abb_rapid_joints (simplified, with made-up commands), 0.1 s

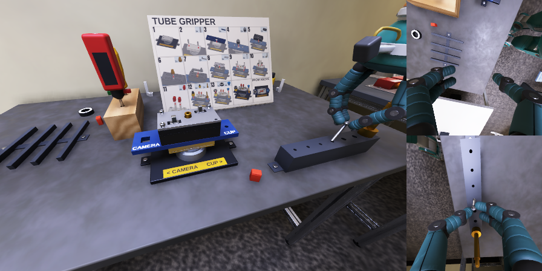R joints 69 74 -63 111 87 -84 38, 419 -282 96, 0 0 -100, 97 25 0, 6, tips 0 -11 145, 12 9 144, -12 16 146. L joints 125 99 -101 124 -66 89 -106, 332 328 277, 0 -1 -100, -88 -47 0, 66, tips 0 42 142, 12 -41 143, -12 -41 142. Torso joints 484. Base. Head 0 38. Camera 195 0 233, 79 0 -61, 0 -100 0
T_ROB_R: MoveAbsJ [69.0,73.8,-63.4,111.4,87.0,-83.9,38.2], v10, fine, tool0;
T_ROB_R: g_MoveTo 6.3;
T_ROB_R: Set_thumb [0.0,-10.7,144.6];
T_ROB_R: Set_index [11.5,9.4,144.5];
T_ROB_R: Set_middle [-11.5,16.1,146.3];
T_ROB_L: MoveAbsJ [124.5,99.1,-101.4,123.7,-65.8,88.5,-106.3], v10, fine, tool0;
T_ROB_L: g_MoveTo 65.5;
T_ROB_L: Set_thumb [0.0,41.9,141.8];
T_ROB_L: Set_index [11.5,-40.7,142.5];
T_ROB_L: Set_middle [-11.5,-40.7,142.3];
Set_torso [484.4];
Set_base [0.0,0.0,0.0];
Set_head [-0.1,37.8];

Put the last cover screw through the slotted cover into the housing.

T_ROB_R: MoveAbsJ [70.0,74.3,-62.6,111.6,88.4,-85.4,38.1], v150, fine, tool0;
T_ROB_R: g_MoveTo 3.7;
T_ROB_R: Set_thumb [0.0,-9.4,143.4];
T_ROB_R: Set_index [11.5,6.8,143.4];
T_ROB_R: Set_middle [-11.5,16.0,146.3];
T_ROB_L: g_MoveTo 65.1;
T_ROB_L: Set_thumb [0.0,41.3,141.1];
T_ROB_L: Set_index [11.5,-40.2,142.5];
T_ROB_L: Set_middle [-11.5,-41.3,143.1];
Set_base [0.2,-0.2,0.0];
